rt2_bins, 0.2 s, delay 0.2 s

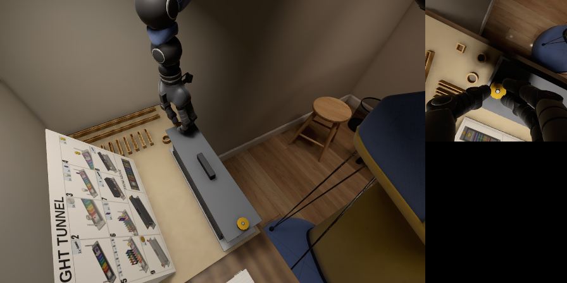R 600 -408 156, 1 -1 -100, -70 72 -1, 17, tips 0 -20 175, 15 20 178, -15 19 178. Base. Camera 549 94 663, -9 -62 -78, -99 13 1

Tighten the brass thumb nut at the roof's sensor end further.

0 129 128 128 128 128 128 215 128 127 128 128 130 128 128 131 128 128 128 128
